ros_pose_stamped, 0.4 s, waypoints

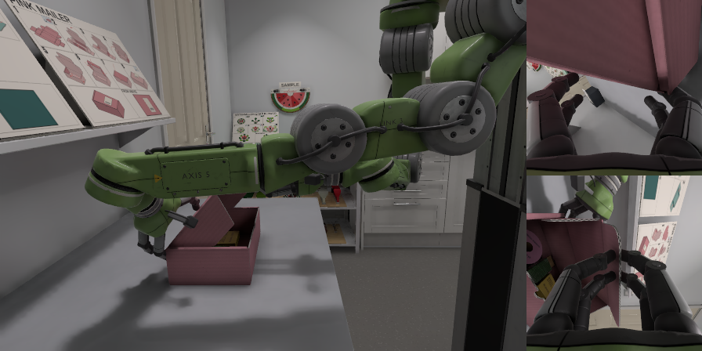R 464 58 1074, 100 1 0, 0 0 100, 0, tips 18 -4 144, 18 9 147, -18 9 147, -18 -4 145. L 631 68 961, 1 -79 -62, 38 57 -73, 103, tips 18 61 146, 18 -58 147, -18 -58 147, -18 57 147. Base. Camera 376 718 1215, 9 -97 -22, -100 -8 -4
right_pose: {position: {x: 0.4640, y: 0.0584, z: 1.0742}, orientation: {x: 0.498, y: 0.502, z: 0.503, w: 0.497}}
right_gripper: {position: 0.0000}
right_thumb: {thumb_x: 0.0181, thumb_y: -0.0036, thumb_z: 0.1444}
right_index: {index_x: 0.0184, index_y: 0.0087, index_z: 0.1466}
right_middle: {middle_x: -0.0184, middle_y: 0.0088, middle_z: 0.1467}
right_ring: {ring_x: -0.0184, ring_y: -0.0044, ring_z: 0.1447}
left_pose: {position: {x: 0.6310, y: 0.0679, z: 0.9606}, orientation: {x: 0.174, y: 0.882, z: -0.429, w: 0.089}}
left_gripper: {position: 0.1027}
left_thumb: {thumb_x: 0.0180, thumb_y: 0.0606, thumb_z: 0.1462}
left_index: {index_x: 0.0184, index_y: -0.0581, index_z: 0.1466}
left_middle: {middle_x: -0.0184, middle_y: -0.0578, middle_z: 0.1469}
left_ring: {ring_x: -0.0184, ring_y: 0.0575, ring_z: 0.1468}
base: {forward: 0.0000, left: 0.0000, turn_left: 0.000}

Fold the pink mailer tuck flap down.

right_pose: {position: {x: 0.4706, y: 0.0600, z: 1.0420}, orientation: {x: 0.441, y: 0.452, z: 0.553, w: 0.544}}
right_gripper: {position: 0.0002}
right_thumb: {thumb_x: 0.0182, thumb_y: 0.0160, thumb_z: 0.1323}
right_index: {index_x: 0.0184, index_y: -0.0264, index_z: 0.1240}
right_middle: {middle_x: -0.0184, middle_y: -0.0264, middle_z: 0.1226}
right_ring: {ring_x: -0.0184, ring_y: 0.0229, ring_z: 0.1271}
left_pose: {position: {x: 0.6305, y: 0.0682, z: 0.9591}, orientation: {x: 0.170, y: 0.883, z: -0.429, w: 0.087}}
left_gripper: {position: 0.0880}
left_thumb: {thumb_x: 0.0189, thumb_y: 0.0564, thumb_z: 0.1473}
left_index: {index_x: 0.0184, index_y: -0.0583, index_z: 0.1467}
left_middle: {middle_x: -0.0184, middle_y: -0.0583, middle_z: 0.1468}
left_ring: {ring_x: -0.0184, ring_y: 0.0578, ring_z: 0.1468}
base: {forward: 0.0001, left: -0.0001, turn_left: 0.000}
